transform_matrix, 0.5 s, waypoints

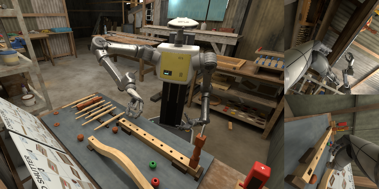R 639 -128 872, 73 -8 -68, 24 96 13, 36, tips 14 24 134, 25 77 135, 7 77 135, -11 43 71. L 259 138 634, 31 -56 77, -84 22 50, 104, tips 9 10 133, 25 -112 135, 6 -113 135, -11 -113 131. Base. Camera 1268 164 1395, -82 -30 -49, -36 93 2
right matrix: -0.645 0.235 0.727 0.639 0.258 0.963 -0.083 -0.128 -0.719 0.134 -0.682 0.872; gripper: 0.036; thumb: 0.014 0.024 0.134; index: 0.025 0.077 0.135; middle: 0.007 0.077 0.135; ring: -0.011 0.043 0.071
left matrix: 0.447 -0.837 0.315 0.259 0.801 0.218 -0.558 0.138 0.399 0.502 0.768 0.634; gripper: 0.104; thumb: 0.009 0.010 0.133; index: 0.025 -0.112 0.135; middle: 0.006 -0.113 0.135; ring: -0.011 -0.113 0.131
base: 0.000 0.000 0.000

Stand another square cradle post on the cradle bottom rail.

right matrix: -0.862 0.290 0.417 0.584 0.339 0.939 0.049 -0.324 -0.377 0.183 -0.908 0.860; thumb: 0.015 0.024 0.134
left matrix: 0.447 -0.837 0.315 0.259 0.801 0.218 -0.558 0.138 0.398 0.502 0.768 0.635
